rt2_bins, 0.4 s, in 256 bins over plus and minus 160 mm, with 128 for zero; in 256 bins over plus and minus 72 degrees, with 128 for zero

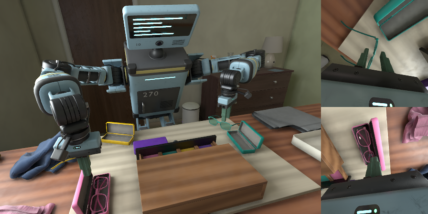R 613 -340 912, -1 -1 -100, 2 -100 1, 0. L 386 286 888, -2 3 -100, 53 -85 -3, 34. Base. Camera 1039 -188 1277, -90 19 -39, 22 97 -5

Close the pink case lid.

0 133 112 129 128 128 128 255 128 128 128 128 128 128 176 128 128 128
